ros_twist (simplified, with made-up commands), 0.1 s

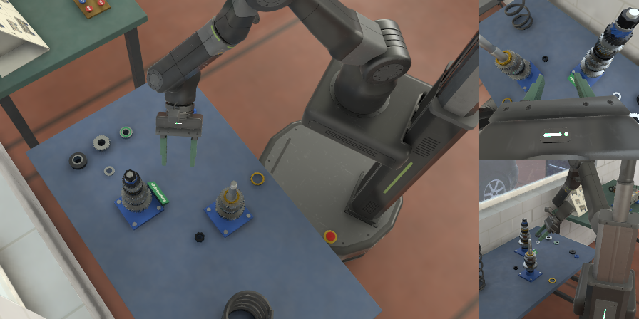R 391 411 169, -31 63 -71, 90 44 0, 60. Base. Camera 85 864 1397, 13 -39 -91, -89 -46 7

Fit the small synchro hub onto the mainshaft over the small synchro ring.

twist: {linear: {x: 0.220, y: 0.064, z: -0.033}, angular: {x: 0.03, y: 0.00, z: -0.25}}
gripper: {position: 0.060}
cmd_vel: {linear: {x: 0.000, y: 0.000}, angular: {z: 0.00}}
